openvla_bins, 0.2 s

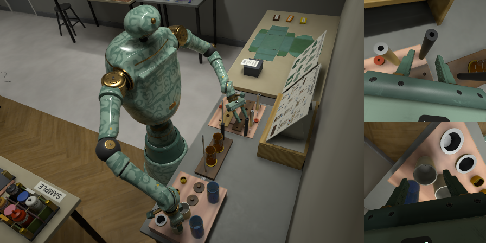R -31 432 1104, 12 69 72, -53 -57 63, 74. L 362 -18 1524, 45 89 6, -84 45 -31, 46. Base. Camera 1234, -11 -69 -72

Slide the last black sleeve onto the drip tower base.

128 128 128 128 128 128 171 133 137 128 129 128 128 107 128 128 128
